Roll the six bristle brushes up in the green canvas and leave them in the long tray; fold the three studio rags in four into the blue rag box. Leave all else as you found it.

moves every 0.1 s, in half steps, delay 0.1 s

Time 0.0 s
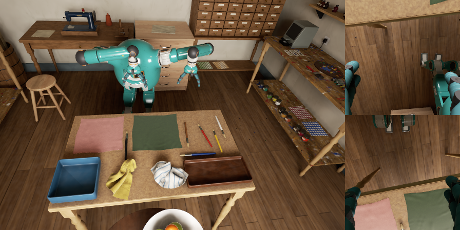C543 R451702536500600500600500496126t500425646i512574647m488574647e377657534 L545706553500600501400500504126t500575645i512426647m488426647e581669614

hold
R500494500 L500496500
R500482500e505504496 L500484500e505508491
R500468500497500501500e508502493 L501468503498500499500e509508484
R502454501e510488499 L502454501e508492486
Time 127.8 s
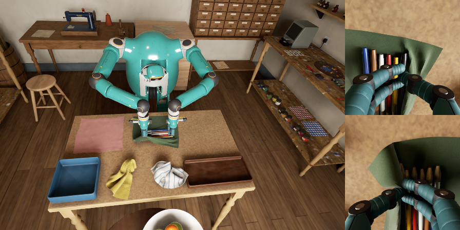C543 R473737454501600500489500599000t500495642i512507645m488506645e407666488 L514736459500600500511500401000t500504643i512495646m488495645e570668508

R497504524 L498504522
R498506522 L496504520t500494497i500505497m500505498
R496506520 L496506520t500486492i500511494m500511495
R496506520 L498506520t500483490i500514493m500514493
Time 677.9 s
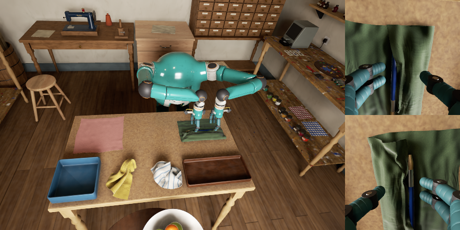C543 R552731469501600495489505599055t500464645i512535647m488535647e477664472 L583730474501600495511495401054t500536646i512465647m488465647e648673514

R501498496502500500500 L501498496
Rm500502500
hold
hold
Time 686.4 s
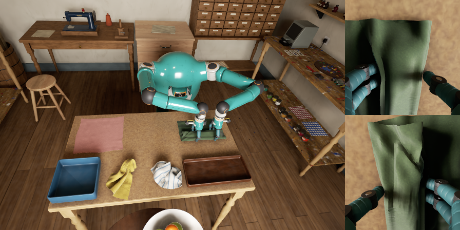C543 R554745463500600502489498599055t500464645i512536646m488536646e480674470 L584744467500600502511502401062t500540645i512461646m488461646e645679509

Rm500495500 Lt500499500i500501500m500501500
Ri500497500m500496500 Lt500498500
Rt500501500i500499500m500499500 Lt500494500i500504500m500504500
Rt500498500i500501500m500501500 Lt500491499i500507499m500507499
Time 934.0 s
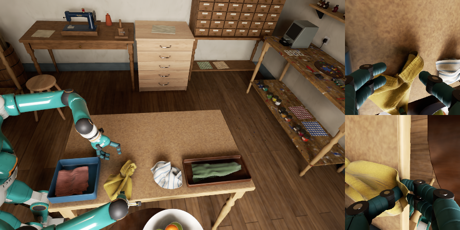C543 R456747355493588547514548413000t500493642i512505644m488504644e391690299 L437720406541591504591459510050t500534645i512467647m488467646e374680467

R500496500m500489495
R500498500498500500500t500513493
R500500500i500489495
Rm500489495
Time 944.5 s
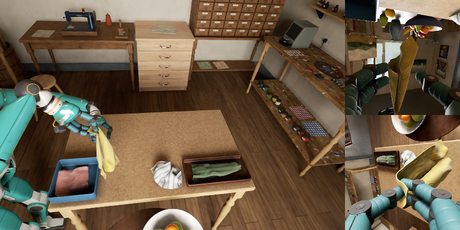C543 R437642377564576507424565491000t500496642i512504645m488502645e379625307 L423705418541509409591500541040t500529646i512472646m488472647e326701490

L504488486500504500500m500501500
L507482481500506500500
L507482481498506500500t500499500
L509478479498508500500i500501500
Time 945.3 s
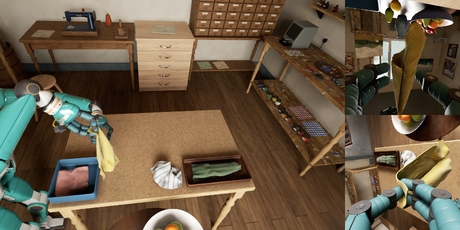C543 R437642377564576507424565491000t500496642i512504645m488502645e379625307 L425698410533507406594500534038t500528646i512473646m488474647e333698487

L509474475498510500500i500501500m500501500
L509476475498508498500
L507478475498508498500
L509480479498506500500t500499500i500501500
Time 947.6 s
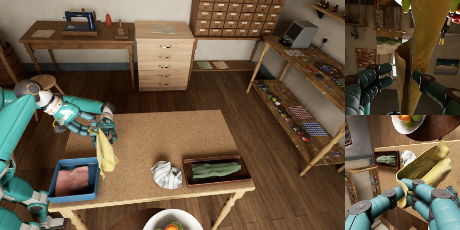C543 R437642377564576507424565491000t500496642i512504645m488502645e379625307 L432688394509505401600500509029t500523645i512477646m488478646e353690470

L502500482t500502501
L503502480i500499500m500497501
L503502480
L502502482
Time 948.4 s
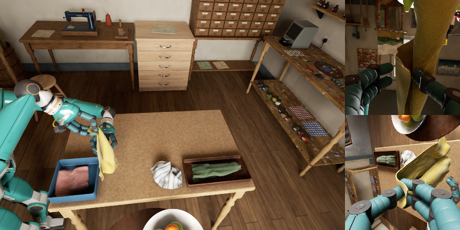C543 R437642377564576507424565491000t500496642i512504645m488502645e379625307 L432689386507505400600500507029t500524646i512478646m488477647e356690465

hold
hold
hold
hold
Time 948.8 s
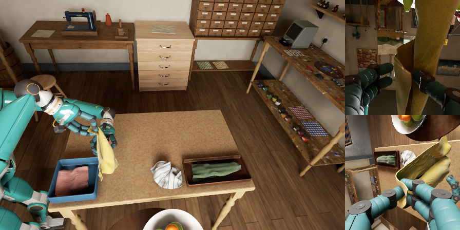C543 R437642377564576507424565491000t500496642i512504645m488502645e379625307 L433689385508505400600500508029t500524646i512478646m488477647e356690464

hold
hold
L500500502t500497500i500502500m500503500
L499500504t500496499m500503499
Lt500497500i500503500m500503500
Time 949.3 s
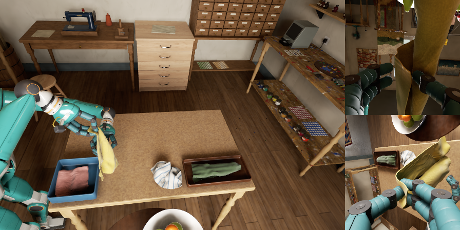C543 R437642377564576507424565491000t500496642i512504645m488502645e379625307 L433689386508505400600500508027t500523646i512479646m488478647e356690465

L499498504t500495500i500504500m500505500
Li500504500
L500500502t500495500i500504500m500505500
Lt500495500i500504500m500505500
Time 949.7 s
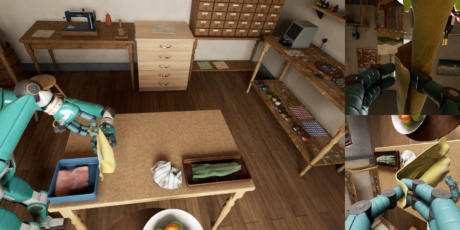C543 R437642377564576507424565491000t500496642i512504645m488502645e379625307 L432689386508505400600500508019t500518645i512482646m488482647e356690465

L500500502i500504500m500505500
Lt500498499i500502499m500502499
Lt500492497i500506498m500506498
Lt500499500i500501500m500501500
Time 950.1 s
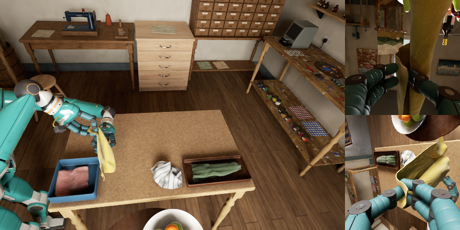C543 R437642377564576507424565491000t500496642i512504645m488502645e379625307 L432689387508505400600500508010t500513645i512486646m488487646e356690465

Lt500496499i500503500m500504500
Lt500501501i500500501m500501501
Lt500497499i500502499m500502499
Lt500491496i500507497m500507497
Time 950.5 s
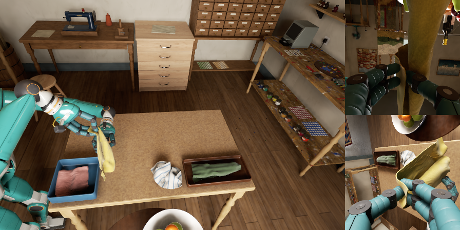C543 R437642377564576507424565491000t500496642i512504645m488502645e379625307 L432689387508505400600500508003t500510644i512489646m488490646e356690465

Lt500487494i500510496m500510496
Lt500488494i500510496m500510496
Lt500487493i500511496m500511495
Lt500486493m500512495
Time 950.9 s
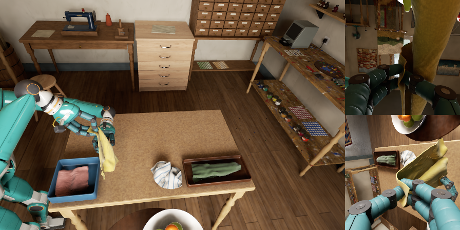C543 R437642377564576507424565491000t500496642i512504645m488502645e379625307 L432689387508505400600500508000t500505642i512493644m488494645e356690465

Li500511496
hold
Lt500486492i500511495m500512494
hold
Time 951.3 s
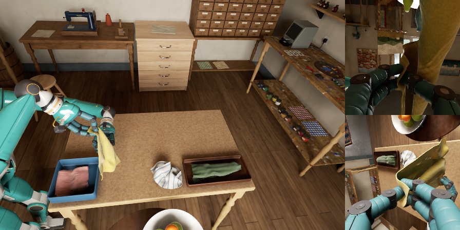C543 R437642377564576507424565491000t500496642i512504645m488502645e379625307 L432689387508505400600500508000t500504643i512493645m488494645e356690465

hold
Li500511495
hold
hold
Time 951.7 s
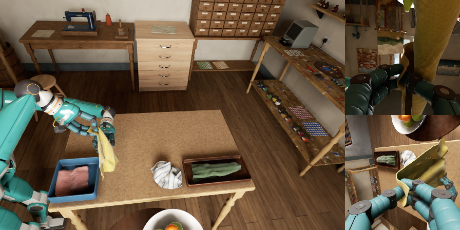C543 R437642377564576507424565491000t500496642i512504645m488502645e379625307 L432689387508505400600500508000t500504643i512494645m488494645e356690465

hold
hold
hold
hold
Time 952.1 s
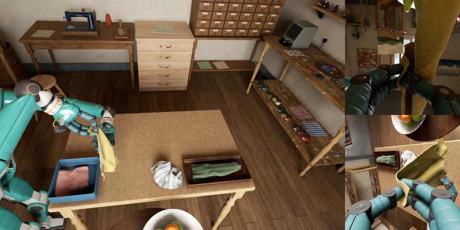C543 R437642378564576507424565491000t500496642i512504645m488502645e379625307 L432689387508505400600500508000t500504643i512494645m488494645e356690465

hold
hold
hold
hold
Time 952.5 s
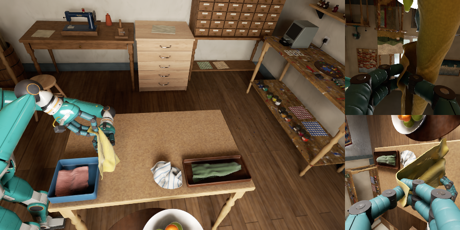C543 R437642377564576507424565491000t500496642i512504645m488502645e379625307 L432689387508505400600500508000t500504643i512494645m488494645e356690465

hold
hold
hold
hold
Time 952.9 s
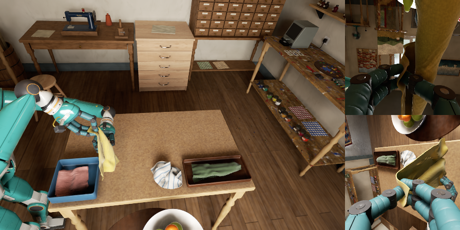C543 R437642377564576507424565491000t500496642i512504645m488502645e379625307 L432689387508505400600500508000t500504643i512494645m488494645e356690465

hold
hold
R499502496502498502500 L497496506508498499500
R497506494504498502500 L495494509514496498500
R495508491506496501500 L494492511519496496500
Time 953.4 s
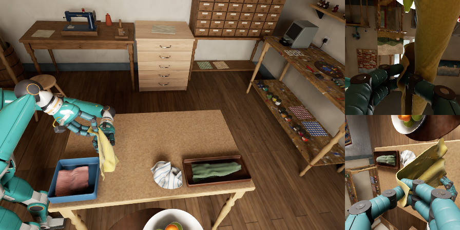C543 R437643377564577507424564491000t500496642i512504645m488502645e379626306 L432689387508507401600499508000t500504642i512494645m488494645e355689466

R495510489506496503500 L494492513521498495500
R498512488506496503500 L494488515525498495500
R495512489508494503500 L494490517527496495500
R496512487508494503500 L494490517527496495500
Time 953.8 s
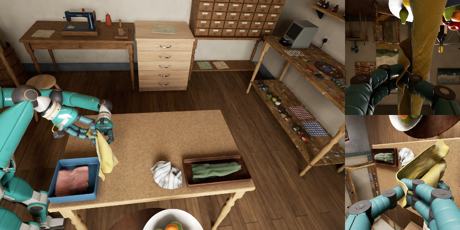C543 R436645375563577512423564491000t500496642i512504645m488502645e379628302 L431687390511522403599494510000t500504642i512494644m488494645e354683473

R496512487508494503500 L492490517527498495500
R496514487506496503500t500514492 L492488515527498495500
R496514487505496505500 L492488515527496495500
R496514487507494505500m500488494 L492486515527496493500
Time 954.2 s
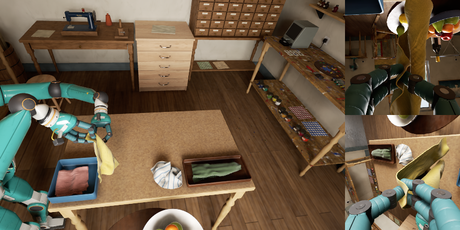C543 R435648372560578519422562492000t500496642i512504645m488502645e379632295 L430685395515543411599487511000t500504642i512494644m488494645e354672480

R496514487508494503500 L492486515525496493500
R495514489506496503500 L492486515525494493500
R495514489505496505500 L492484517527494493500
R493516489505494505500 L490484517527494493500
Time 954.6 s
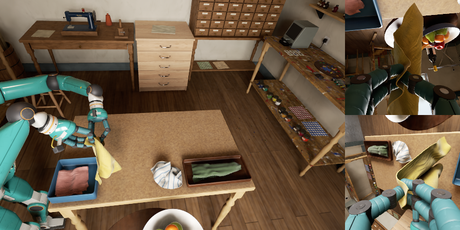C543 R434650370558578525421561492000t500496642i512504646m488502645e378635290 L428683398521556420597480512000t500504642i512494644m488494645e353665483

R494516487507494505500 L490484515527492493500
R495516489507494505500 L492482513529492492500
R495516489505494505500 L492482513529494492500
R495518491505496505500 L492484513529494494500
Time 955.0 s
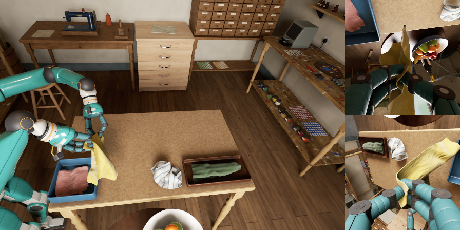C543 R432654368553578532419558491000t500496642i512504646m488502645e377639284 L427679403530572437595471512000t500504642i512494644m488494645e351652485

R495518491505496505500 L492484513527492493500
R495520491505496507500 L491482509529492494500
R493520491507496507500 L491482509531492494500
R493524493507496505500 L493482509531488496500
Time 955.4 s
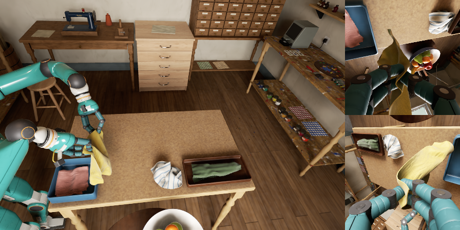C543 R431658366549579537417555491000t500496642i512504646m488502645e376643280 L425676406537581455592463510000t500504642i512494644m488494645e351643484

R493524493505496505500 L493482509531486496500
R493524493505496505500 L493480507531486494500
R493524493505496505500 L493480507529486494500
R495524493505496505500 L493482507527486493500
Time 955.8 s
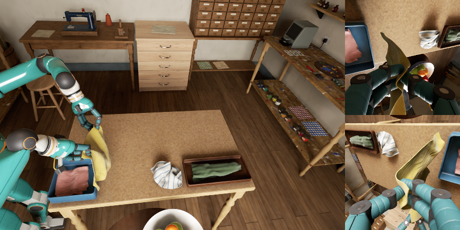C543 R429664365545579542416553491000t500496642i512504646m488502645e375647277 L424672409545587479589456510000t500504642i512495644m488494645e353634479

R495522495505496505500 L495484507523488493500
R496516498503496504500 L497488506519492494500
R496512498504498502500 L498492504515494496500
R498506498 L498496502
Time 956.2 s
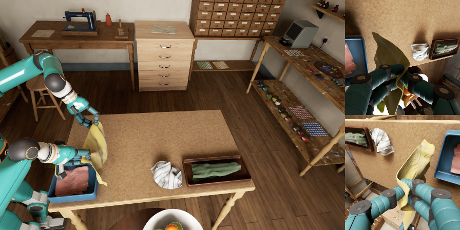C543 R428668364542579545414551490000t500496642i512504646m488502645e374649275 L423669410550586495586451510000t500503642i512495644m488494645e354630476

hold
hold
hold
hold
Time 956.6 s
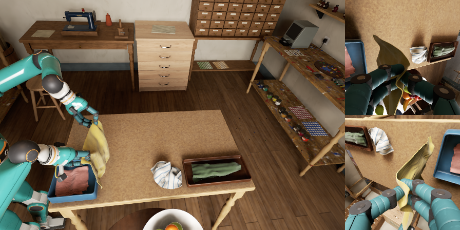C543 R428668363541578546414551491000t500496642i512504646m488502645e373650274 L423668411551586498586449510000t500503642i512495644m488494645e354629475

hold
hold
hold
L500500500502500500500
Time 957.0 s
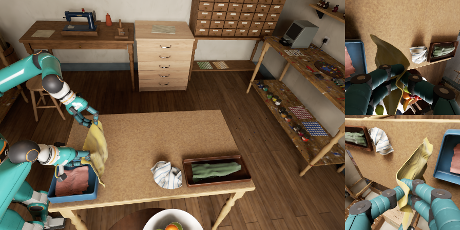C543 R428668363541578546414551491000t500496642i512504646m488502645e373650274 L423668411551586498586450510000t500503642i512495644m488494645e354629475

hold
hold
B500502500
B500506500
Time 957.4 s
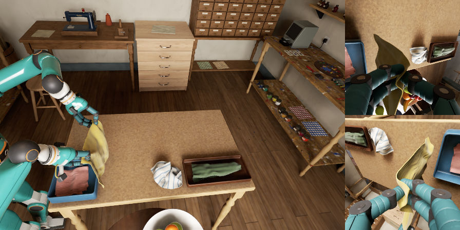C543 R428668363541578546414551491000t500496642i512504646m488502645e373650274 L423668411551586499586449509000t500503642i512495644m488494645e354629475

B500510500
B500513500
B500516500
B500518500
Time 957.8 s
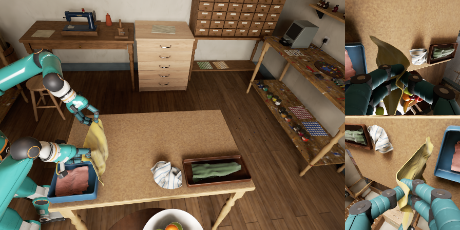C543 R428668367541578546414551491000t500496642i512504646m488502645e373650278 L423668414551586499586449509000t500503642i512495644m488494645e354629478

B500521500
B500524500
B500527500
B500530500
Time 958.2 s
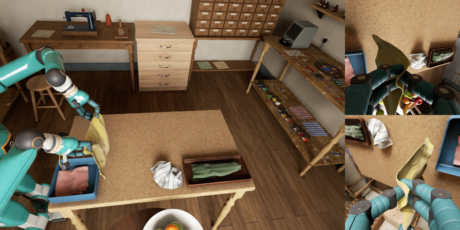C543 R427668376541578546414551491000t500496642i512504646m488502645e372650286 L422668423551586499586449509000t500503642i512495644m488494645e353629487

B500532500
B500534500
B501535500
B501536500
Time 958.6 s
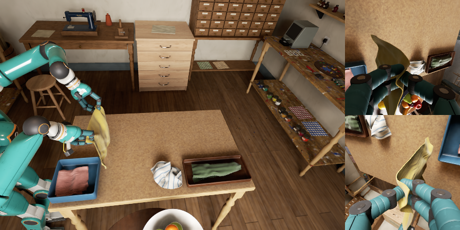C543 R425668390541578546414551491000t500496642i512504646m488502645e370650300 L420668437551586499586450509000t500503642i512495644m488494645e351629501

B500538500
B500538500
B500539500
B500540500
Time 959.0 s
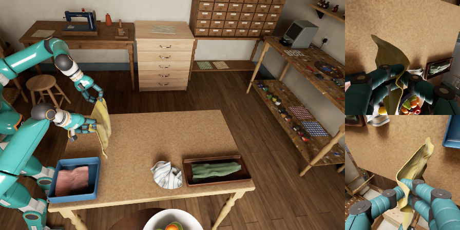C543 R423668408541578546414551491000t500496642i512504646m488502645e368650320 L418668455551586499586449509000t500503642i512495644m488494645e349629521

B500540500
B501539500
B501538500
B500537500
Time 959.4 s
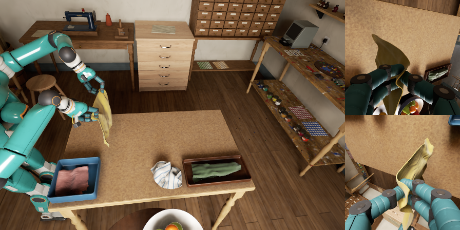C543 R421668425541578546414551491000t500496642i512504646m488502645e367650337 L416668472551586499586449509000t500503642i512495644m488494645e348629538

B500537500
B500535500
B500533500
B500531500
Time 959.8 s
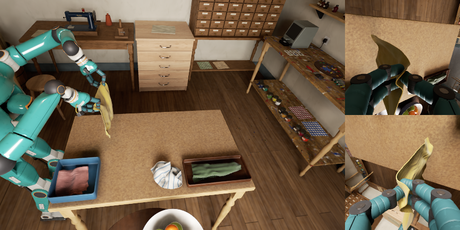C543 R420668439541578546414551491000t500496642i512504646m488502645e365650349 L415668486551586499586449509000t500503642i512495644m488494645e346629550

B500529500
B500527500
B500525500
B501522500
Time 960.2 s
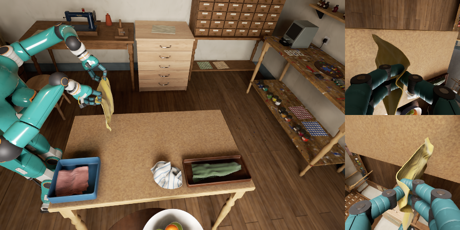C543 R418668451541578546414551491000t500496642i512504646m488502645e364650362 L413668499551586499586450509000t500503642i512495644m488494645e345629562

B501518500
B500515500
B500512500
B500509500
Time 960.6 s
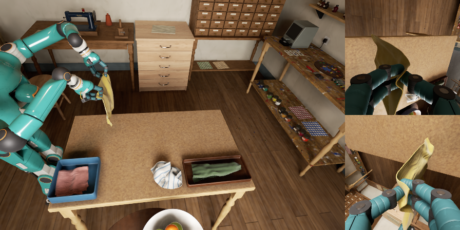C543 R418668460541579546414551491000t500496642i512504646m488502645e363650371 L413669508551586499586450509000t500503642i512495644m488494645e344629572

B500506500
hold
hold
hold
